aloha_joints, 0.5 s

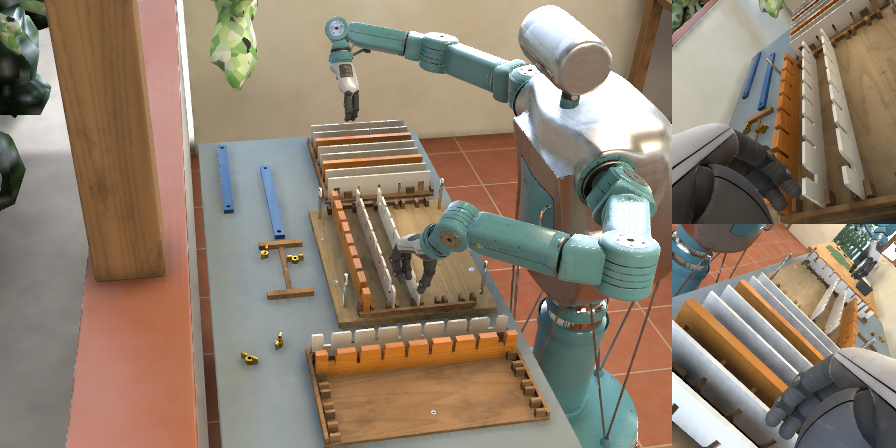R joints 97 66 -75 42 116 -108 -108, 481 -542 894, 0 0 -100, 0 100 0, 19, tips 15 30 124, 23 63 125, 6 64 126. L joints 132 67 -116 112 114 -50 -25, 501 243 928, 1 -1 -100, -49 87 -1, 28, tips 15 -25 125, 24 -68 125, 6 -68 125. Torso joints 187. Base. Camera 885 1473 1933, -15 -81 -56, -99 17 2
[2.301, 1.176, -2.032, 1.961, 1.984, -0.877, -0.428, 0.29, 0.015, -0.025, 0.125, 0.024, -0.068, 0.125, 0.006, -0.068, 0.125, 1.700, 1.151, -1.308, 0.734, 2.033, -1.880, -1.879, 0.20, 0.015, 0.030, 0.124, 0.023, 0.063, 0.125, 0.006, 0.064, 0.126, 0.187, 0.000, 0.000, 0.000]

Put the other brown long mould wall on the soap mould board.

[2.166, 1.169, -1.971, 1.577, 2.310, -1.218, -1.214, 0.29, 0.015, -0.025, 0.125, 0.024, -0.069, 0.125, 0.006, -0.068, 0.125, 1.703, 1.151, -1.307, 0.736, 2.032, -1.881, -1.878, 0.20, 0.015, 0.030, 0.124, 0.023, 0.064, 0.125, 0.006, 0.064, 0.125, 0.186, 0.000, 0.000, 0.000]
